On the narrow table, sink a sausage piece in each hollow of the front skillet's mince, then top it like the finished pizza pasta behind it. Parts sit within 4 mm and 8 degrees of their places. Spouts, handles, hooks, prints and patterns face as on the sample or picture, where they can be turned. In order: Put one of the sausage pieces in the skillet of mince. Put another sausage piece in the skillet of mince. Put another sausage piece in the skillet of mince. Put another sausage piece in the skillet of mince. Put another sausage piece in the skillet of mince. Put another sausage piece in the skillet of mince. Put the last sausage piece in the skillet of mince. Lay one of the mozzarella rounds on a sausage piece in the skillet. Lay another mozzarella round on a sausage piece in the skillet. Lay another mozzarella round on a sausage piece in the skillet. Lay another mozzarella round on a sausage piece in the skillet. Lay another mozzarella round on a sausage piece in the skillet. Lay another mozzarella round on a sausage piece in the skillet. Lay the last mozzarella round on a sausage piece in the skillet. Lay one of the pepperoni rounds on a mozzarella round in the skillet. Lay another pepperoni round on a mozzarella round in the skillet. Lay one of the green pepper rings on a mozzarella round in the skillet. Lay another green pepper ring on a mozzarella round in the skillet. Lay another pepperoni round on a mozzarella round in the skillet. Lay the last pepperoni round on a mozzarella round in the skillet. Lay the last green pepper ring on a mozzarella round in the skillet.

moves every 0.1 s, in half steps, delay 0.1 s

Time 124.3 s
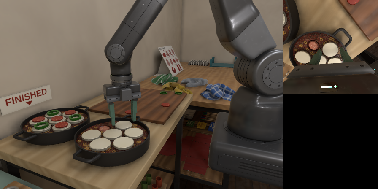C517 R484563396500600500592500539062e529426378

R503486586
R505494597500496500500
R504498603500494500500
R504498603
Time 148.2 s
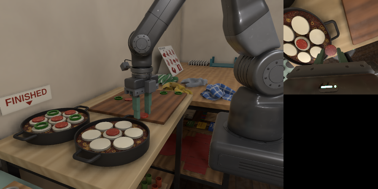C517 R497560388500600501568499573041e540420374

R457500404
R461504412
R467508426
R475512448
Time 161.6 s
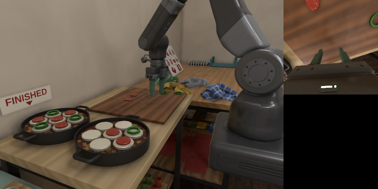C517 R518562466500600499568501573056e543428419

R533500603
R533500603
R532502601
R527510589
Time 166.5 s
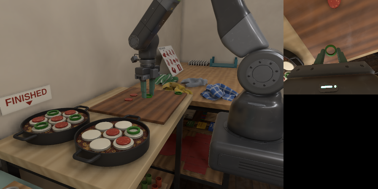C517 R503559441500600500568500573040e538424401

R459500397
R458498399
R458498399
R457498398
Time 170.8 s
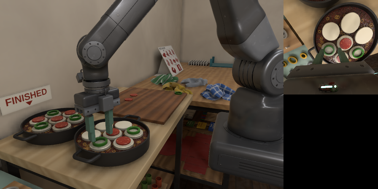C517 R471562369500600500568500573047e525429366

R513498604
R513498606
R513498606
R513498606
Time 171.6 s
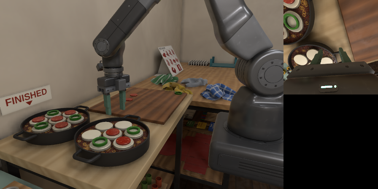C517 R476562415500600499568500573055e525429391

R514500605
R513500604
R513498604
R513498604
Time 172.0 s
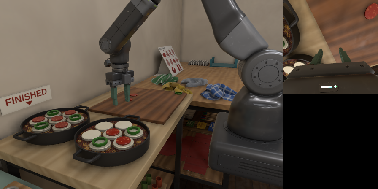C517 R478562439500600499568501573055e525432403

R511498605
R511500605
R512504602
R513512591
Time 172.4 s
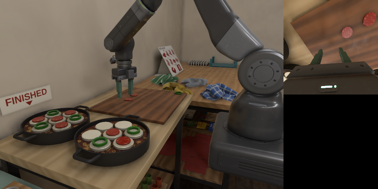C517 R481562462500600499568501573055e524438417

R510518575
R505524547
R503526523
R502516506
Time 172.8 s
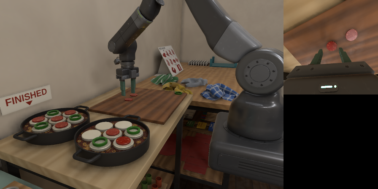C517 R482567477500600499568501573055e523444425

hold
R502498499
hold
hold
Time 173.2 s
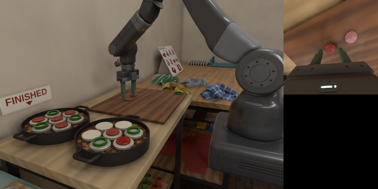C517 R483568478500600500568500573055e522444425

hold
R501498494
hold
hold
R500498497
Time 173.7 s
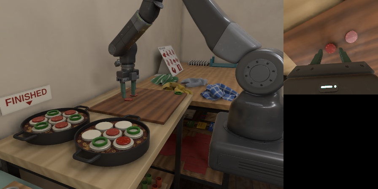C517 R482568477500600500568500573055e522444425

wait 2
R502508499500500500497
R502520496500500500496
R502520496
R502514499500500500497
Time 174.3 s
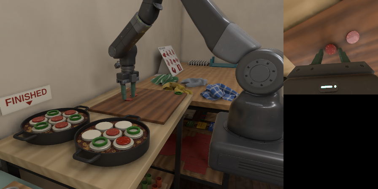C517 R482572477500600500568500573051e521446426

R502506499
R502502499500500500497
hold
R502498499501500502497
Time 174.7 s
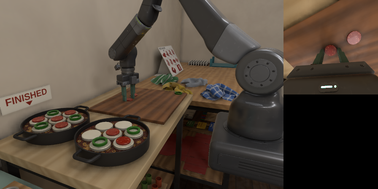C517 R482573477500600499568500573045e520446426

hold
R500498497500500500497
hold
hold
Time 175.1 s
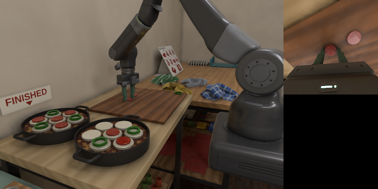C517 R482573477500600500568500573040e520446426

R502498499
hold
R502498499500500500496
R502498499500500500509
R502498499500500500497
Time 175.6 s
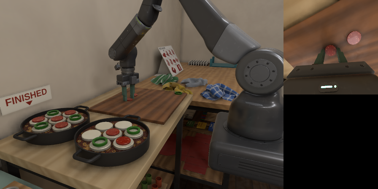C517 R482573477500600500568500573039e521446426

hold
R502498499500500500496
R502498499500500500509
hold
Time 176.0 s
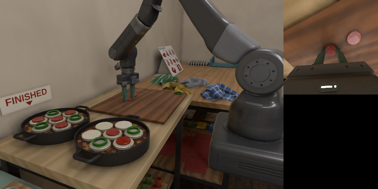C517 R482573477500600499568501573039e521446426

R500498497500500500497
R500498497500500500496
R502500499500500500509
R502500499501500502509
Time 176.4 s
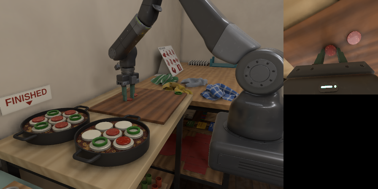C517 R482573477500600499568501573040e520446426

hold
R500498497502500499497
R502498499502500499509
R502498499500500500509
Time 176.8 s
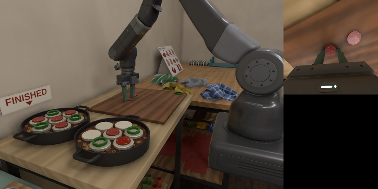C517 R482573477500600500568500573040e520446426

hold
R500496497500500500509
R500482497500500500509
R501464494500500500509
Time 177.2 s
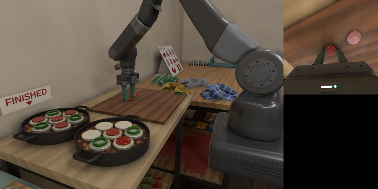C517 R482571477500600500568500573040e521445426

R498450478
R493444457500500500509
R487454428
R481474404
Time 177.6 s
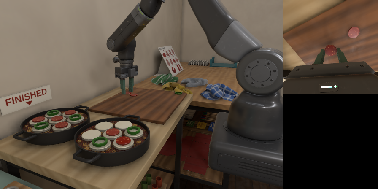C517 R481561468500600500568500573040e525438417

R477488394500500500509
R478496391
R481498392
R479498393
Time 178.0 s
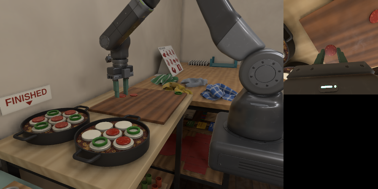C517 R475559444500600500568500573041e524433404

R479498393
R479498393
R479500393
R479500393
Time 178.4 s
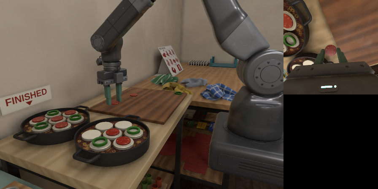C517 R470559420500600500568499573041e523431391

R479498393
R479498393
R480498394
R480500397
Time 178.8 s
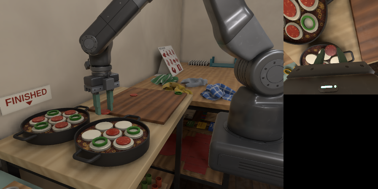C517 R465559396500600501568499573041e522430378

R482502406
R485506419
R490510441
R494514464
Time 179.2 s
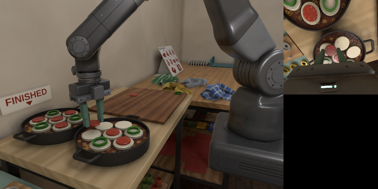C517 R461561378500600500568499573041e521432369

R497510484
hold
hold
hold
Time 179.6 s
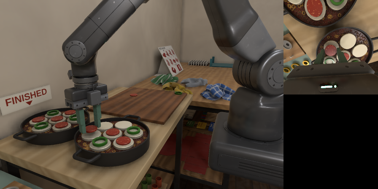C517 R461562376500600500568500573041e519433368

hold
hold
R504498502
R505498503
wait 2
R501498502
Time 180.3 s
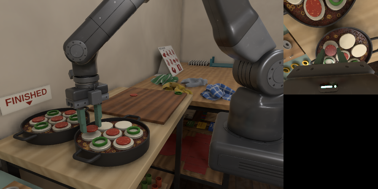C517 R461562377500600500568500573041e520432368

hold
R503504500
R503512500
R501516502
R501514502
R503510500500500500510
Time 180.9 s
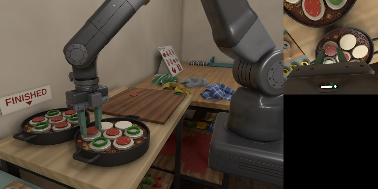C517 R461565377500600500568500573041e517434368

R503504500500500500507
hold
hold
hold
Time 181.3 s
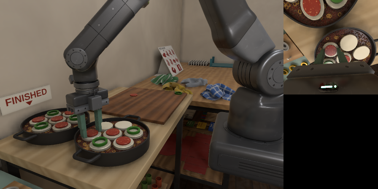C517 R461566377500600500568500573047e517434368

hold
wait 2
R503484500
R504470507500500500508
R511474535
